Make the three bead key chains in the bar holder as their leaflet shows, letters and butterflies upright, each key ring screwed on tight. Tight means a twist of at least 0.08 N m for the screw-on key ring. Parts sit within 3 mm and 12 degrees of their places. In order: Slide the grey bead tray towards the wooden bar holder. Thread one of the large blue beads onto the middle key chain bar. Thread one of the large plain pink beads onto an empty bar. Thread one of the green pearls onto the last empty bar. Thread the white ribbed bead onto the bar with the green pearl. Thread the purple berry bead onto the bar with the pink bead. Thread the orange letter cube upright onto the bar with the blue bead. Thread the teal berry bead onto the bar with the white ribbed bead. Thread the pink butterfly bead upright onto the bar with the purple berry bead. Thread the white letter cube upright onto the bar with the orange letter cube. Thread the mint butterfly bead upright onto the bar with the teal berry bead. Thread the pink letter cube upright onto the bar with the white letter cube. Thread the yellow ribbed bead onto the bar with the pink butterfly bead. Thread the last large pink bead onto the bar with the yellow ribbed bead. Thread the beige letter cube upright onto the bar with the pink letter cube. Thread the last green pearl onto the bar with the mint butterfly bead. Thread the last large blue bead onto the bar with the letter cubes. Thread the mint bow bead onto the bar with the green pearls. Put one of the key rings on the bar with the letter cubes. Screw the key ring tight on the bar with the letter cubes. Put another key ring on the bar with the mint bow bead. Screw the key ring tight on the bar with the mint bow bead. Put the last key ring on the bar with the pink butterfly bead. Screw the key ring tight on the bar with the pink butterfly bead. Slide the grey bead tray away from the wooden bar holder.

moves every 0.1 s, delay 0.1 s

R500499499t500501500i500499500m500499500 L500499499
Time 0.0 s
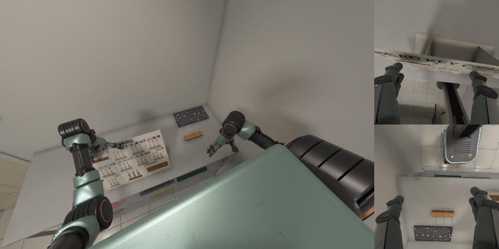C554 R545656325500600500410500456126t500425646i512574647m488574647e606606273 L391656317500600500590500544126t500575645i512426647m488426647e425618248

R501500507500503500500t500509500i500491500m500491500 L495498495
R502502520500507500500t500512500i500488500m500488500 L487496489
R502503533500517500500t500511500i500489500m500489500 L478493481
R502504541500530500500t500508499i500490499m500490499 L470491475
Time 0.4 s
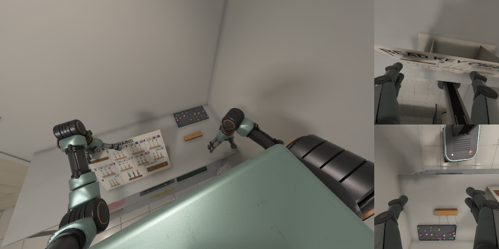C554 R546657331500600500407500464111t500435646i512563647m488563647e604606276 L388655314500600500590500544126t500575645i512426647m488426647e422618246

R502505544501539500500t500506500i500489500m500489500 L467491473
R502505543501542500500t500506500i500489500m500489500 L469491476
R503504541501542499500t500506500i500488500m500488500 L477492480
R504504541500542499500t500507500i500489500m500489500 L483493484
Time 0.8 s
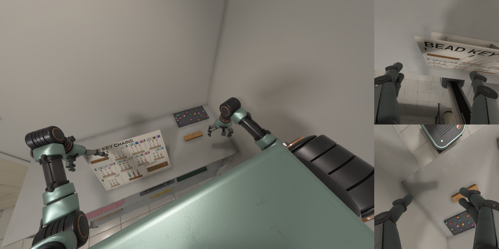C554 R548660350500600500402500521091t500443646i512551647m488551647e595611285 L375652304500600500590500544126t500575645i512426647m488426647e411617237

R504504542501543500500t500508500i500489500m500489500 L490496490
R504504542501542500500t500508500i500488500m500488500 L496498496
R504505543501543500500t500509500i500488500m500488500
R503505542501542499500t500509500i500488500m500488500
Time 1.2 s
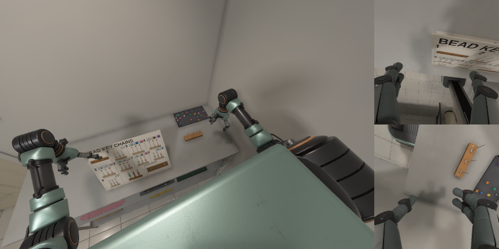C554 R549662369500600499435500576068t500452646i512537647m488537647e584613296 L371651301500600500590500544126t500575645i512426647m488426647e406616234

R503504542501539499500t500509500i500488500m500488500
R503504543501534500500t500511500i500488500m500488500
R503503537501523500500t500512500i500494500m500494500
R502502530501512500500t500512500i500495500m500495500
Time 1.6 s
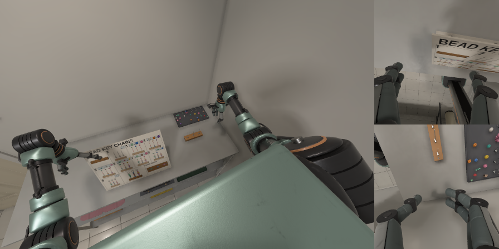C554 R550665388499600499484501599043t500464646i512524647m488524647e572610309 L371651301500600500590500544126t500575645i512426647m488426647e406616233

R502501517t500513500
R501500506t500504499i500495499m500495499
Rt500512496i500489497m500489497
R501498498501500499500t500505499i500497499m500497499
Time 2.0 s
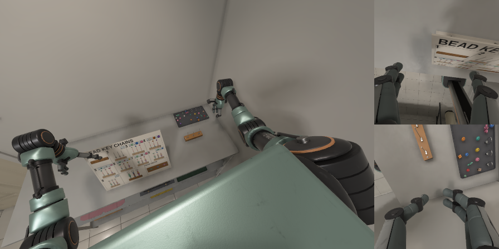C554 R551665395499600499490501599026t500475645i512519646m488519646e566606316 L371651301500600500590500544126t500575645i512426647m488426647e406616233

Rt500511497i500494498m500494498
Rt500498502i500506502m500506502
hold
hold
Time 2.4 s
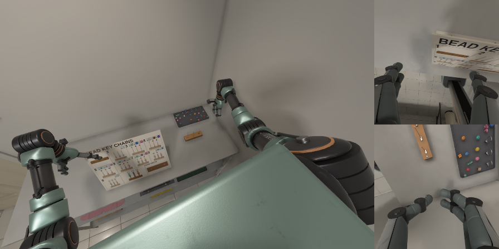C554 R551665395500600500490500599016t500482644i512516646m488516646e566606316 L371651301500600500590500544126t500575645i512426647m488426647e406616233

R500498498i500502500m500502500
R500497497
hold
L500499498
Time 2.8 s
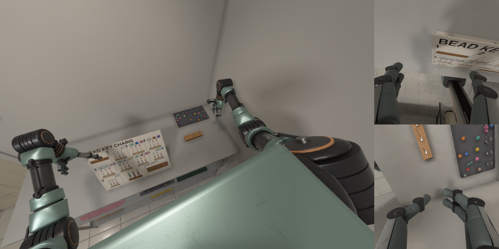C554 R551665394500600500490500599023t500479646i512520647m488520647e566606316 L371650301500600500590500544126t500575645i512426647m488426647e406616233

hold
B500500502
R500499499 B503502512
B507505529
B510508546
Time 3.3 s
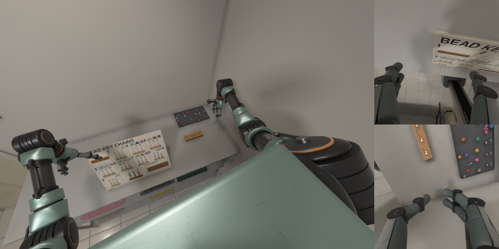C554 R551665394500600500490500599023t500479646i512520646m488520646e565606316 L371650301500600500590500544126t500575645i512426647m488426647e405616233

B512510555
B513511559
B512510554
L502498497 B510507542
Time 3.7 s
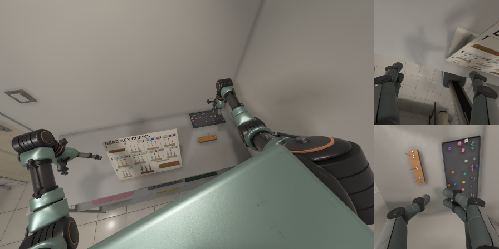C554 R551665394500600500490500599023t500479646i512520646m488520646e566606316 L371651301500600500590500544126t500575645i512426647m488426647e406616233

B505503524
hold
hold
hold
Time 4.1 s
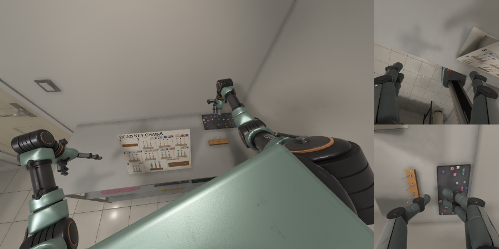C554 R552665394501600500490500599023t500479646i512520646m488520646e568606315 L372651300500600500590500544126t500575645i512426647m488426647e408616232

hold
hold
hold
hold
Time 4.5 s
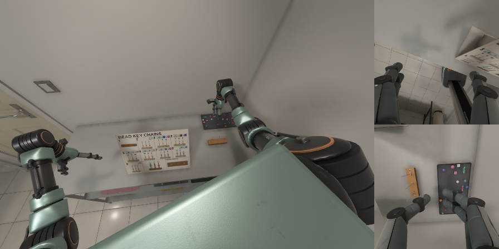C554 R551665394500600500490500599023t500479646i512520646m488520646e566606316 L371650301500600500590500544126t500575645i512426647m488426647e406616233

hold
hold
hold
R500500499 L500501499
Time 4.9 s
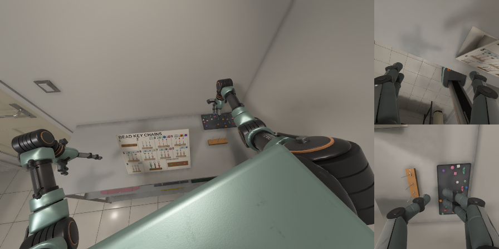C554 R551665394500600500490500599023t500479646i512520646m488520646e566606316 L371650301500600500590500544126t500575645i512426647m488426647e406616233

R499505499e498505502 L499506499e500505502
R499511499e498513501 L500512499e500513502
R500518499e498519501 L500518499e500519502
R501522499e498520501 L501522499e501521502
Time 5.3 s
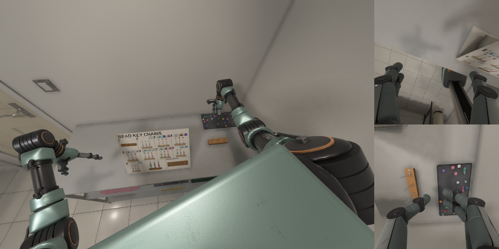C554 R551665394500600500490500599023t500479646i512520646m488520646e566606316 L371651301500600500590500544126t500575645i512426647m488426647e406616233

R500525499e497521501 L501525499e501521501
R500524498e497521501 L500525499e501521501
R500519499e498519501 L500519499e500520502
R500517499e499519501 L500517499e500519502
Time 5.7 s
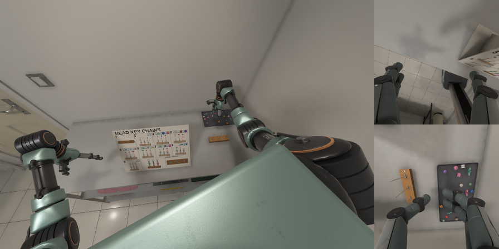C554 R551667394500600500490500599023t500479646i512520646m488520646e565606316 L371652301500600500590500544126t500575645i512426647m488426647e407616233

R500518499e498519501 L500519499e500520502
R500519499e498520501 L500520498e500520501
R500520499e498520501 L500521498e500521501
R500519499e499520501 L500519499e500520502
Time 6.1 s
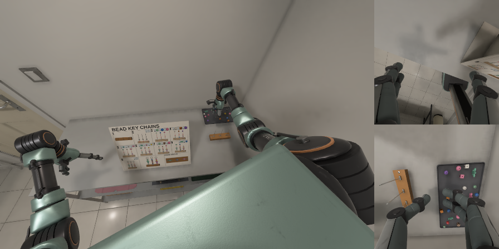C554 R551667394500600500490500599023t500479646i512520646m488520646e565606316 L371652301500600500590500544126t500575645i512426647m488426647e407616233

R500520498e498520501 L500520499e500520502
R500519498e499520501 L501519499e500520502
R500519499e498520501 L501519499e500520502
R501517499e499519502 L500517499e499520502
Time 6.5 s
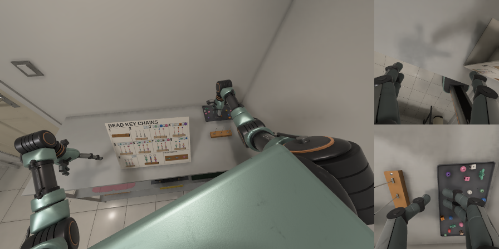C554 R551667394500600500490500599023t500479646i512520646m488520646e566606316 L371652301500600500590500544126t500575645i512426647m488426647e407616233

R501512499e500518502 L500513499e498518503
R500504499e500510502 L500505499e499510503
hold
hold
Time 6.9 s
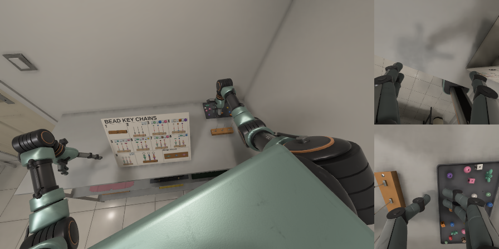C554 R551665394500600500490500599023t500479646i512520646m488520646e566606316 L371650301500600500590500544126t500575645i512426647m488426647e406616233

hold
hold
R496498501
R493496502500499500500
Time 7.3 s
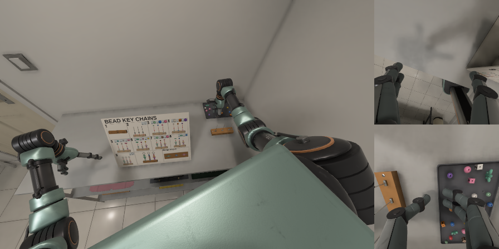C554 R551665394500600500490500599023t500479646i512520646m488520646e566606316 L371650301500600500590500544126t500575645i512426647m488426647e406616233

R495502501
R498509499
R499507499
R500502499
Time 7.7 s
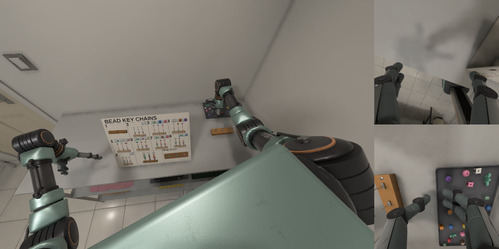C554 R549666395500600500489500599023t500479646i512520646m488520646e564606317 L371650301500600500590500544126t500575645i512426647m488426647e406616233

hold
hold
R500507499
R500516498501501500500
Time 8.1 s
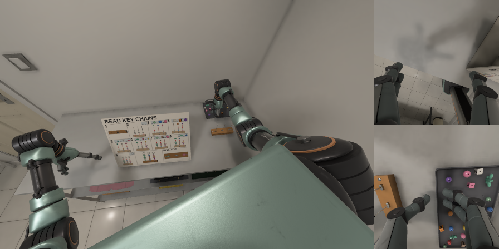C554 R549667395500600500489500599023t500479646i512520646m488520646e563606317 L371650301500600500590500544126t500575645i512426647m488426647e406616233

R500516498
R501512498
R500506499
hold
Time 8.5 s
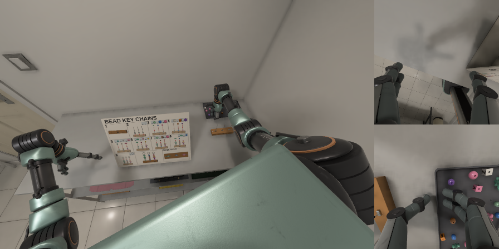C554 R549674395500600500490500599023t500479646i512520646m488520646e562606317 L371650301500600500590500544126t500575645i512426647m488426647e406616233

hold
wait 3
R500500499
R500501499
hold
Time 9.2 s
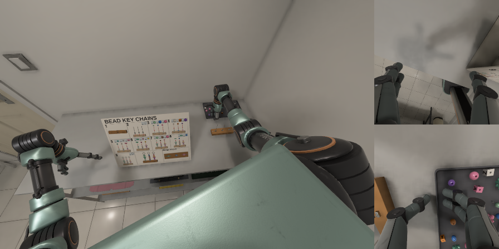C554 R549674395500600500490500599023t500479646i512520646m488520646e562606317 L371650301500600500590500544126t500575645i512426647m488426647e406616233

R500500499
hold
R500500499
R501500499
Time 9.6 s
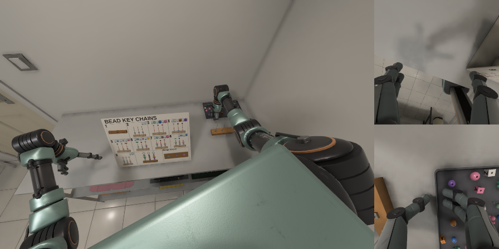C554 R548675395500600500490500599023t500479646i512520646m488520646e562606317 L371650301500600500590500544126t500575645i512426647m488426647e406616233

R501501499
hold
R500499499
hold
Ri500501500
hold
Ri500501501
hold
R500499498t500503500i500498500m500498500
R500499498499500501500t500505500i500495500m500496500
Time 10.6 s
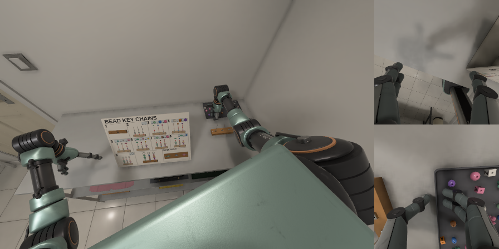C554 R549675396500600501490500599023t500479646i512520647m488519646e561606317 L371650301500600500590500544126t500575645i512426647m488426647e406616233

Rt500505500m500496500
Rt500505500i500495500m500496500
R500498498t500505500i500495500m500496500
Rt500505500i500495500m500496500
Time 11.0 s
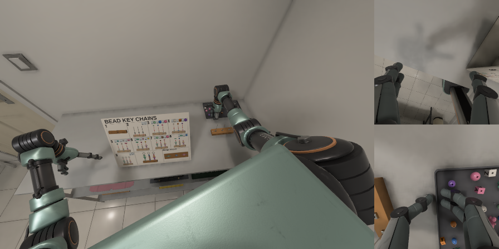C554 R549675395499600500490500599013t500485646i512515647m488515646e561606317 L371650301500600500590500544126t500575645i512426647m488426647e406616233

Rt500505500i500495500m500496500
Rt500505500i500495500m500496500
Rt500505500i500494500m500495500
Rt500505500i500494500m500495500
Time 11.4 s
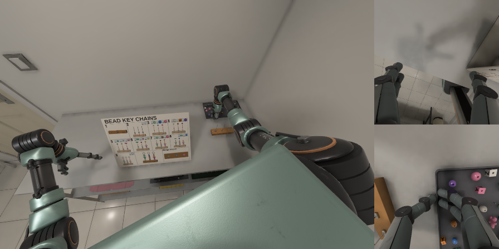C554 R548675395499600499490500599002t500491646i512510647m488511646e561606317 L371650301500600500590500544126t500575645i512426647m488426647e406616233

R500499499t500501500i500499500m500495500
Rt500503498i500497498m500499499
Rt500507496i500494497m500496498
Rt500511495i500491496m500494497
Rt500511495i500491496m500492497
Ri500491496
R500499498
R498499496t500507497i500493497m500495498
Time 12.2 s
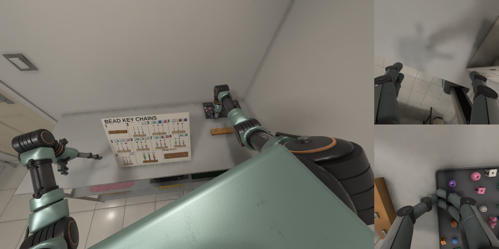C554 R548675395499600500490500599000t500494645i512508647m488508646e561606317 L371650301500600500590500544126t500575645i512426647m488426647e406616233

R496499493t500504498i500495498m500497498
R495499491
R494499489
R492499488
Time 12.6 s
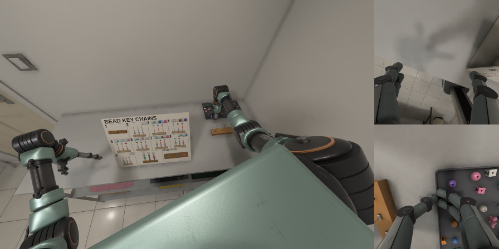C554 R547675393500600500490500599000t500494645i512508647m488509646e562608315 L371650301500600500590500544126t500575645i512426647m488426647e406616233

R492499487
R492499486
R491499485
R490499485
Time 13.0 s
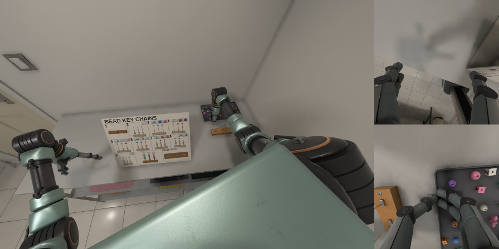C554 R544675388500600500490500599000t500494645i512508647m488509646e563611311 L371650301500600500590500544126t500575645i512426647m488426647e406616233

R490499485
R490499484
R490499484
R491499485
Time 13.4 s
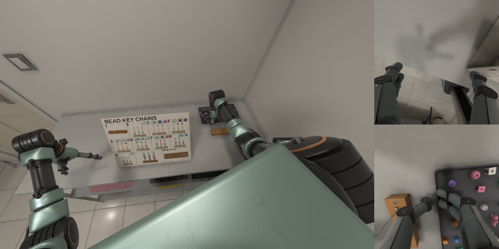C554 R539675382499600500490500599000t500494645i512508647m488509646e563615306 L371650301500600500590500544126t500575645i512426647m488426647e406616233

R492499486
R492499487m500495498
R493499488
R494499489
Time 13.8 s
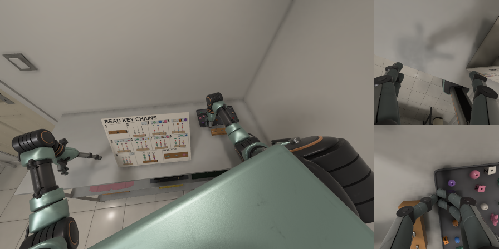C554 R536675376499600500490500599000t500494645i512508647m488509646e563618301 L371650301500600500590500544126t500575645i512426647m488426647e406616233

R495499491
R495499493
R497499495
R498499497
